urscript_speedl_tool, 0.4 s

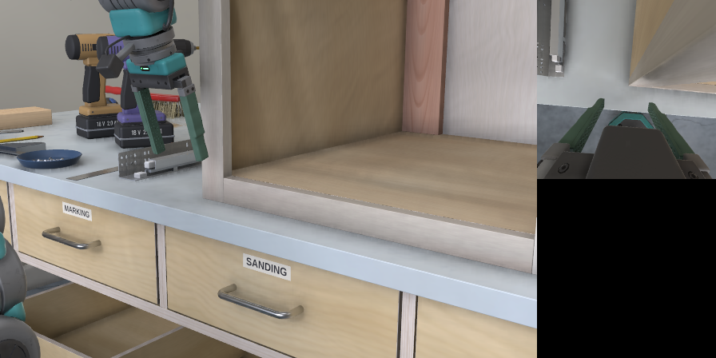R -130 189 1032, 19 96 20, 76 -1 -65, 80. Camera 301, 0 22 98, 100 0 0

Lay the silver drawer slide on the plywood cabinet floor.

speedl(in_tool([0.069, -0.224, 0.005, 0.01, 0.18, -0.03]), a=5)
rq_move(0)
